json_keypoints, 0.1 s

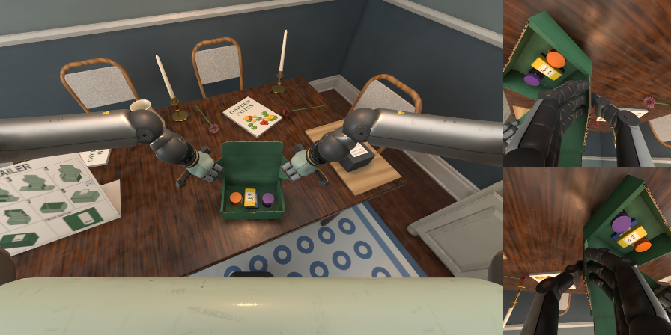R 516 -140 932, 31 29 -91, -68 73 0, 0, tips 0 -9 145, 23 5 145, 0 6 147, -23 8 146. L 512 135 929, 30 -29 -91, 69 72 0, 0, tips 0 10 145, 23 -6 146, 0 -6 146, -23 -6 147. Base. Head 0 55. Camera 127 0 1505, 57 0 -82, 0 -100 0
{"right": {"points": [479.1, -174.4, 1041.0, 523.2, -147.1, 932.4, 509.6, -132.5, 932.3], "thumb": [0.0, -9.3, 145.0], "index": [23.0, 5.3, 145.1], "middle": [0.0, 6.3, 146.9], "ring": [-23.0, 7.7, 146.5]}, "left": {"points": [475.2, 169.5, 1038.2, 518.8, 142.1, 929.4, 504.9, 127.7, 929.3], "thumb": [0.0, 10.1, 144.6], "index": [23.0, -5.6, 145.5], "middle": [0.0, -6.1, 146.3], "ring": [-23.0, -6.4, 146.7]}, "base": [0.0, 0.0, 0.000], "head": [0.001, 0.960]}

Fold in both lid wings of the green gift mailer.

{"right": {"points": [471.3, -162.6, 1041.6, 518.6, -141.3, 932.9, 506.9, -125.1, 932.9], "thumb": [0.0, 5.8, 137.4], "index": [23.0, 1.1, 143.3], "middle": [0.0, -1.2, 143.9], "ring": [-23.0, -0.6, 143.6]}, "left": {"points": [466.4, 158.4, 1039.5, 514.3, 137.6, 931.0, 502.2, 120.9, 930.8], "thumb": [0.0, -2.9, 138.4], "index": [23.0, -1.6, 143.7], "middle": [0.0, -1.3, 144.4], "ring": [-23.0, 1.0, 143.8]}, "head": [0.002, 0.959]}
